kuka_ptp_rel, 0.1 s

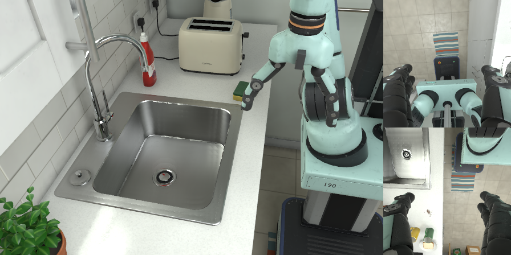R joints 6 -24 9 113 -52 109 -122, 292 -344 1263, 2 -1 -100, 3 100 -1, 152, tips 0 -88 177, 15 86 179, -15 86 179. L joints -53 23 -12 81 -45 109 97, 450 -26 1275, 0 0 -100, 0 -100 0, 152, tips 0 92 177, 15 -91 178, -15 -91 178. Torso joints 525. Camera 877 -395 1711, -72 -20 -66, -23 97 -4

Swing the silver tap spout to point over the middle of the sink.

R: PTP_REL {A1 0.78, A2 -3.49, A3 -1.48, A4 1.90, A5 -0.92, A6 -1.41, A7 0.57}
R: GRIP(134.2)
R: SET_thumb({thumb_x 0.0, thumb_y 3.1, thumb_z 0.2})
R: SET_index({index_x 0.0, index_y -3.0, index_z 0.3})
R: SET_middle({middle_x 0.0, middle_y -3.0, middle_z 0.3})
